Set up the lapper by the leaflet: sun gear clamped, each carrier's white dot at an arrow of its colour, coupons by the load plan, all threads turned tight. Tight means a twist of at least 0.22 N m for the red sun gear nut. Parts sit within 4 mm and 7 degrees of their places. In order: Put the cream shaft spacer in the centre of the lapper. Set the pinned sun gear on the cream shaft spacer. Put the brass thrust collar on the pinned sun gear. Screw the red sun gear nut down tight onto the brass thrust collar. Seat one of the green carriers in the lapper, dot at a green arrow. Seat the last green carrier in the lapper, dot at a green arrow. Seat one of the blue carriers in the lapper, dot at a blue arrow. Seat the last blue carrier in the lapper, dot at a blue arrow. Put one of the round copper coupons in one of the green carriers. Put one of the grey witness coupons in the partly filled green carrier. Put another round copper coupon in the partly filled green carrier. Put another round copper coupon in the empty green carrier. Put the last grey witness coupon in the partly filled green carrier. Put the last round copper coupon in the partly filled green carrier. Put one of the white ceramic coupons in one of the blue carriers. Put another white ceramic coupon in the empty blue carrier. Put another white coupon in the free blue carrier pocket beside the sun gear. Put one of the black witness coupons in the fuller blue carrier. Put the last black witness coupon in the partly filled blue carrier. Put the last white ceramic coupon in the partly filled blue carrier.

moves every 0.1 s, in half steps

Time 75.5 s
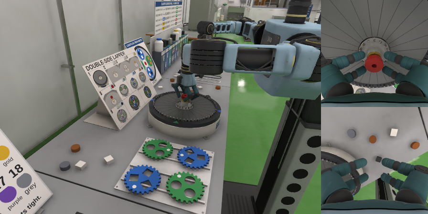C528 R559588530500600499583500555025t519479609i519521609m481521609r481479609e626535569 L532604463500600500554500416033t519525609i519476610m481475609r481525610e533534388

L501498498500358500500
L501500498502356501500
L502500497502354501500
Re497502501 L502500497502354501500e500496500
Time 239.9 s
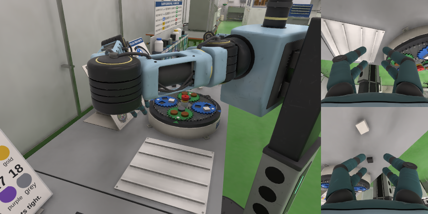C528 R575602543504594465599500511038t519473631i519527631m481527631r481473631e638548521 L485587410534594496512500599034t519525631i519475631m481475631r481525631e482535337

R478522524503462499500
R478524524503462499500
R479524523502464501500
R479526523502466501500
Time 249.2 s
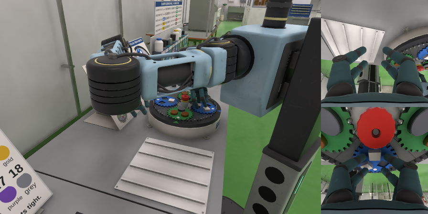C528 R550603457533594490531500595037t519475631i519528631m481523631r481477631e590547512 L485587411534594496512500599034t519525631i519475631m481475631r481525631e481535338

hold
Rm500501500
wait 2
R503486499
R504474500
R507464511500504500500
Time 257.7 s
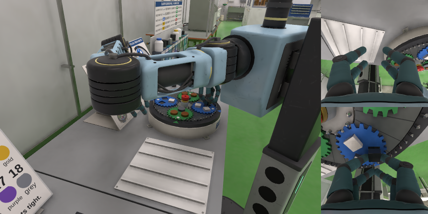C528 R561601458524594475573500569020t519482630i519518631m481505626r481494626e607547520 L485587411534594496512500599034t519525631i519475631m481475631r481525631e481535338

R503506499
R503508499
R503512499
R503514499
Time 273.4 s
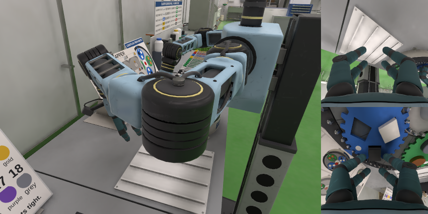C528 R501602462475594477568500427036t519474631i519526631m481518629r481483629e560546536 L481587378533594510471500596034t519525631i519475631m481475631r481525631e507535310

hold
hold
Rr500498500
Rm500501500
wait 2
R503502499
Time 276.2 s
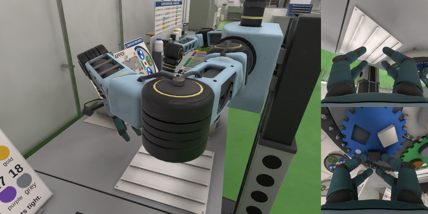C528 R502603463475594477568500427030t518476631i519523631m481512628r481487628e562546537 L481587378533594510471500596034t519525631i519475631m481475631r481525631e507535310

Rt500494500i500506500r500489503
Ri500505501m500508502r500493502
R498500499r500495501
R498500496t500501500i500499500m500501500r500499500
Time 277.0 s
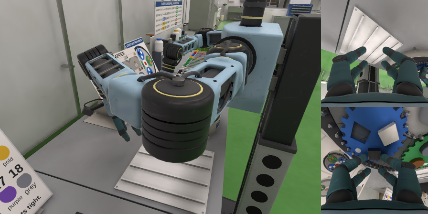C528 R502603463475594477568500427027t518477630i519520629m481517629r481483629e561547536 L481587378533594510471500596034t519525631i519475631m481475631r481525631e507535310

Rt500496501i500507502m500511502r500489502
Rt500495502i500510503m500513503r500487503
Rt500495501i500510502
Rt500496501m500506501r500494501
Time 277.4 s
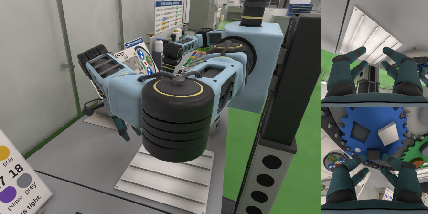C528 R502603463475594477568500427033t518475631i519524631m481523631r481477630e561546536 L481587378533594510471500596034t519525631i519475631m481475631r481525631e507535310

R502498501t500497501i500505501
Rt500498500
Rt500499500i500503500
hold
Rt500501500i500501500
Ri500498500
hold
R503498499
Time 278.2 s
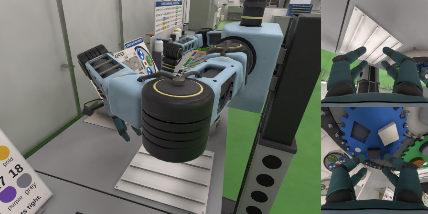C528 R502603463475594477568500427038t518473631i519528631m481526631r481474631e561546536 L481587378533594510471500596034t519525631i519475631m481475631r481525631e507535310

R503486499
R502474501
R503462511500498500500
R505460526500492500500
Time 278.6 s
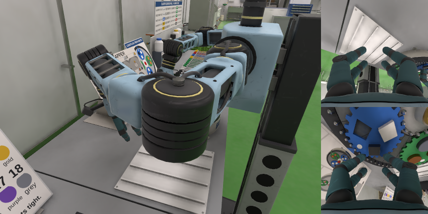C528 R502599463475594477568500427038t518473631i519527631m481526631r481474631e562545537 L481587378533594510471500596034t519525631i519475631m481475631r481525631e507535310

R509466559500482500500e550474525
R511476591500472500500m500501500r500499500
R512486617500464500500
R512496631500460500500
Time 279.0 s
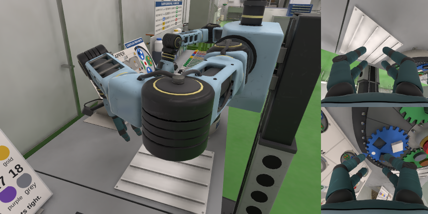C528 R503595475478594474577500436038t518473631i519527631m481527631r481473631e572541541 L481587378533594510471500596034t519525631i519475631m481475631r481525631e507535310

R512502635500460500500
R514508637500458500500
R515512635500458500500
R513516634500458500500
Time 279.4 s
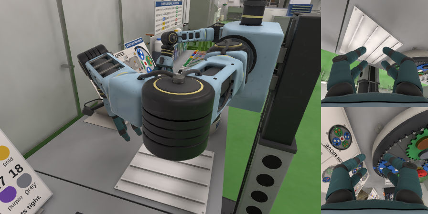C528 R505596500486594468591500459038t518473631i519527631m481527631r481473631e584541544 L481587378533594510471500596034t519525631i519475631m481475631r481525631e507535310

R513520634502458501500
R513524634502458501500
R513526634502458501500
R511528633502458501500
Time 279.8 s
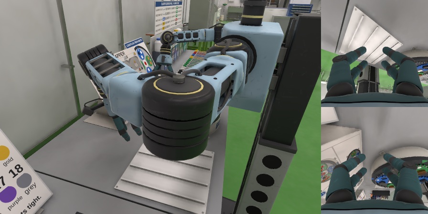C528 R507600522493594465598500481038t518473631i519527631m481527631r481473631e587542544 L481587378533594510471500596034t519525631i519475631m481475631r481525631e507535310

R508532631503456499500
R504538626503456499500e450506493
R493544608503458499500
R485550587502464501500
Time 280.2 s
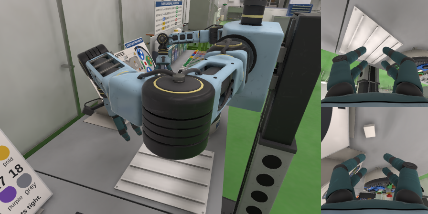C528 R507605540501593464600500502038t518473631i519527631m481527631r481473631e581543543 L481587378533594510471500596034t519525631i519475631m481475631r481525631e507534310

R484552553504474500500
R491550527504486500500
R497534510
hold
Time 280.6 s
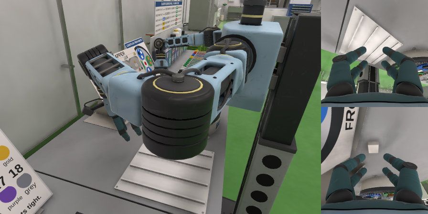C528 R505614547505594465599500513038t518473631i519527631m481527631r481473631e573546541 L481587378533594510471500596034t519525631i519475631m481475631r481525631e507534310

R501506498
hold
hold
hold
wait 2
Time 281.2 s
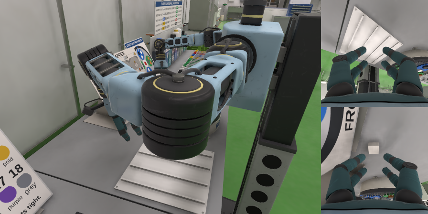C528 R505614547505594466599500513038t518473631i519527631m481527631r481473631e573546541 L481587378533594510471500596034t519525631i519475631m481475631r481525631e507534310

R501498498
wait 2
R500512496
R500526496500498500500
R500534496
R501534498t500501500i500498500m500499500r500501500
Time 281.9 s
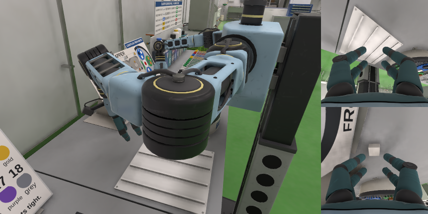C528 R505617546505594466599500514038t518473631i519527631m481527631r481473631e572547540 L481587378533594510471500596034t519525631i519475631m481475631r481525631e507534310

R501528498t500505499i500493498m500494499r500506499
R501520498t500505500i500495500m500496500r500504500
Rt500512500i500488500m500488500r500511500
Rt500511500i500490500m500489500r500511500
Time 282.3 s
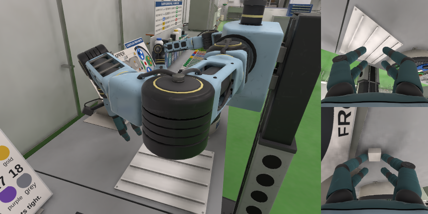C528 R504621546505594466599500514025t518479631i519521631m481522631r481478631e571549540 L481587378533594510471500596034t519525631i519475631m481475631r481525631e507534310

Rt500503499i500495499m500495499r500505499
R503500499t500507496i500486494m500490496r500510496
Rt500514493i500477489m500483491r500517491
Rt500516493i500475488m500481491r500519491
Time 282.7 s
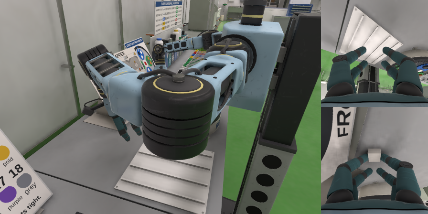C528 R504621546505594466599500514020t518482630i519518631m481509628r481491627e571549540 L481587378533594510471500596034t519525631i519475631m481475631r481525631e507534310

R503494499t500518493i500474488m500485493r500515493
R503486499m500489495r500511495
R504470498499502502500
R507452492500508500500
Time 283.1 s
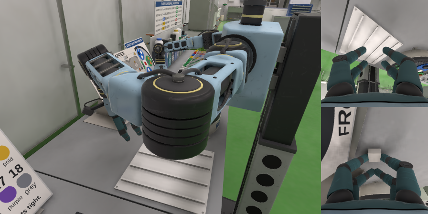C528 R505620546505594466599500514020t518482630i519518631m481506626r481494626e572548540 L481587378533594510471500596034t519525631i519475631m481475631r481525631e507534310

R519436469500530500500
R528426442500552500500
R529428410500568500500
R519434388497576501500
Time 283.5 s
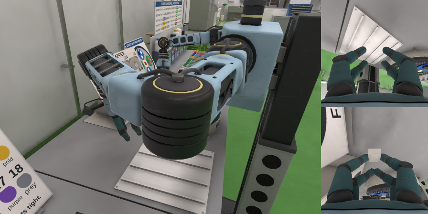C528 R507611541499594467600500496020t518482630i519518631m481506626r481494626e584544544 L481587378533594510471500596034t519525631i519475631m481475631r481525631e507534310

R506442373497578501500
R499448366497578501500
R495452364497576501500
R494456363496576500500
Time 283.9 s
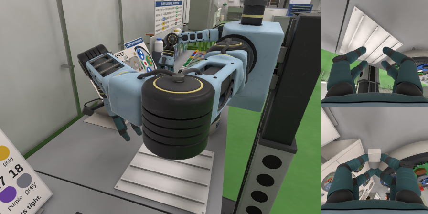C528 R507601519483594472586501450020t518482630i519518631m481506626r481494626e593541544 L481587378533594510471500596034t519525631i519475631m481475631r481525631e507534310

R493460360495576501500
R493464360496576502500e461492500
R494474359496576502500
R495486361497574501500
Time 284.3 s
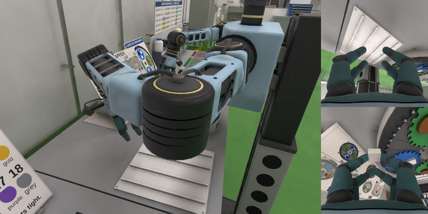C528 R506595499473594480562501421020t518482630i519518631m481506626r481494626e588540544 L481587378533594510471500596034t519525631i519475631m481475631r481525631e507535310

R497500370497570501500
R498512387497560501500
R500526423497542501500
R501534459
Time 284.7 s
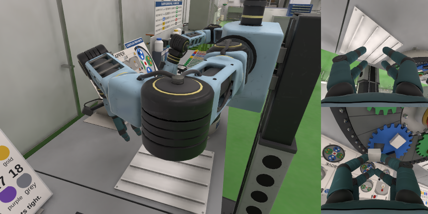C528 R505596479468594491529501404020t518482630i519518631m481506626r481494626e572543541 L481587378533594510471500596034t519525631i519475631m481475631r481525631e507535310

R502528485
hold
R503506499
hold
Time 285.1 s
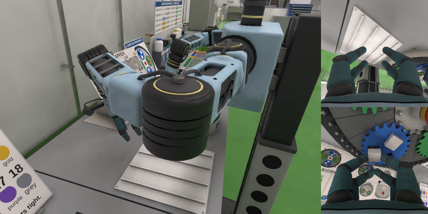C528 R505600476467594492522500402020t518482630i519518631m481506626r481494626e570545540 L481587378533594510471500596034t519525631i519475631m481475631r481525631e507535310

hold
hold
R502500504500502500500
R501504505
R501508505
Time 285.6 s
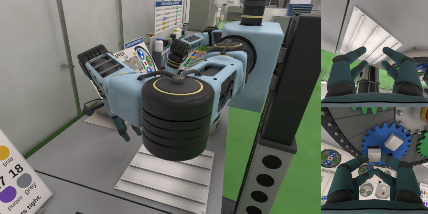C528 R505600476467594492522500402020t518482630i519518631m481506626r481494626e570545540 L481587378533594510471500596034t519525631i519475631m481475631r481525631e507535310

R501514503500502500500
R502516501
R502516501
R502510501
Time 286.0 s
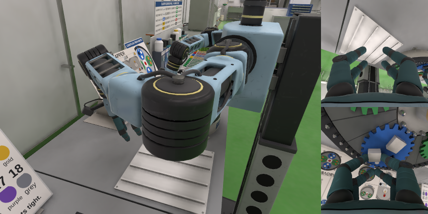C528 R505603476467594493521500402020t518482630i519518631m481506626r481494626e570546540 L481587378533594510471500596034t519525631i519475631m481475631r481525631e507535310

hold
hold
hold
R502502501t500509497i500486495m500494497r500506497
R502498501t500499500i500500501m500501500r500499500
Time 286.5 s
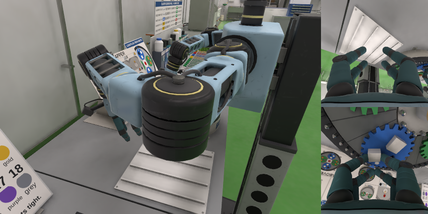C528 R505603476467594492521499402020t518482630i519518631m481506626r481494626e570546540 L481587378533594510471500596034t519525631i519475631m481475631r481525631e507535310

Rt500498500i500502500m500502500r500498500
Rt500496500i500504500m500504500r500496500
R503498499t500494500i500506500m500511502r500490502
Rt500494500i500507500m500513503r500487503
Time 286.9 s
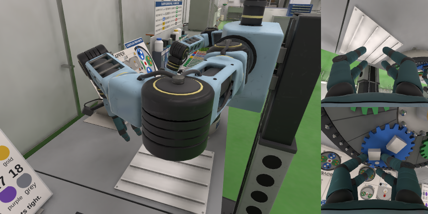C528 R505603476467594493521500402030t518476631i519523631m481513628r481488627e570546540 L481587378533594510471500596034t519525631i519475631m481475631r481525631e507535310

Rt500498500i500505500m500513503r500487503
Ri500501500m500509503r500491503
Rm500506502r500494502
hold
hold
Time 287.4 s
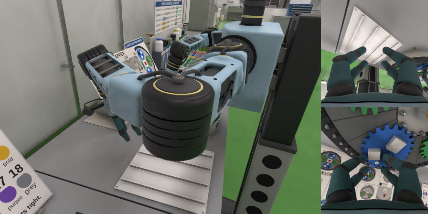C528 R505603476467594493521500402034t518475630i519525631m481524631r481476631e570546540 L481587378533594510471500596034t519525631i519475631m481475631r481525631e507535310

R502486501
R503472502t500500501m500501500r500499500
R504454505e502476504
R507440511r500499500e511464509
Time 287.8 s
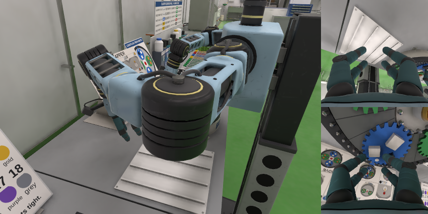C528 R505600476467594493521500402034t518475631i519525631m481525631r481476631e571545540 L481587378533594510471500596034t519525631i519475631m481475631r481525631e507535310

R513422536499496502500e538458514
R524410561500492500500
R535402582500490500500
R544400594500490500500
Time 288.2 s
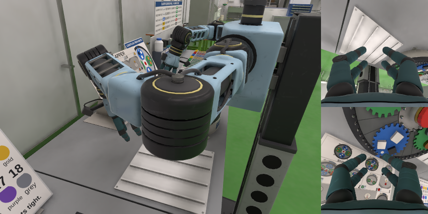C528 R508586484467594492524500403034t518475631i519525631m481525631r481475631e580538543 L481587378533594510471500596034t519525631i519475631m481475631r481525631e507534310

R552400596
R560400594i500501500
R569404591
R576406588501504498500
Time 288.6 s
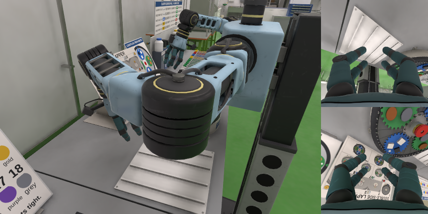C528 R516569500466594490527500404034t518475631i519525631m481525631r481475631e599533544 L481587378533594510471500596034t519525631i519475631m481475631r481525631e507534310

R581408583501506498500
R583412580501508498500
R574424570501508498500
R564438557
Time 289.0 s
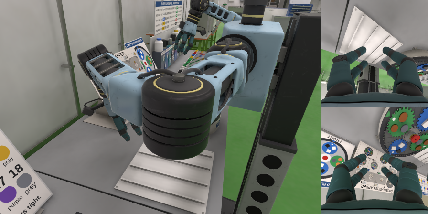C528 R529555513466594492523500403034t518475631i519526631m481525631r481475631e615531541 L481587378533594510471500596034t519525631i519475631m481475631r481525631e507534310

R543458537501504498500
hold
hold
R503498502500502500500
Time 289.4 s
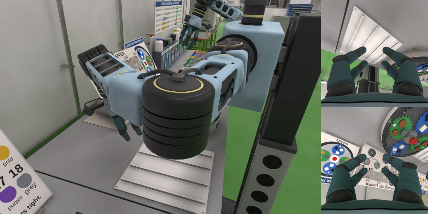C528 R534550518466594493521500402034t518475631i519526631m481525631r481475631e619531539 L481587378533594510471500596034t519525631i519475631m481475631r481525631e507534310

hold
hold
hold
hold
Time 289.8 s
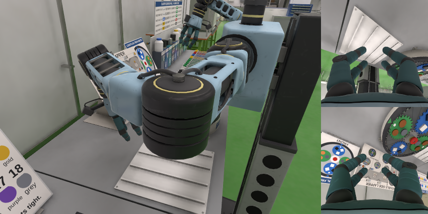C528 R534550518466594493521500402034t518475631i519526631m481525631r481475631e620531539 L481587378533594510471500596034t519525631i519475631m481475631r481525631e507534310

hold
hold
hold
hold
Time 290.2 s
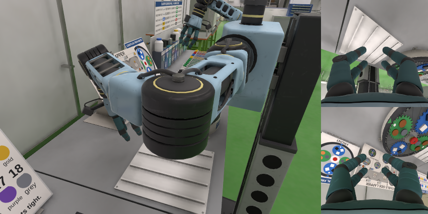C528 R534550518466594493520500402034t518475631i519526631m481525631r481475631e620531539 L481587378533594510471500596034t519525631i519475631m481475631r481525631e507534310

hold
hold
hold
hold
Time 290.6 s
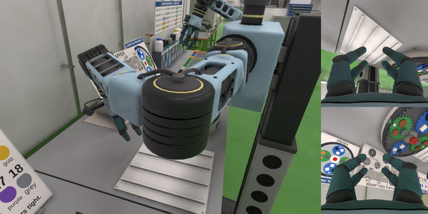C528 R534550518466594493521500402034t518475631i519526631m481525631r481475631e620531539 L481587378533594510471500596034t519525631i519475631m481475631r481525631e507534310

done
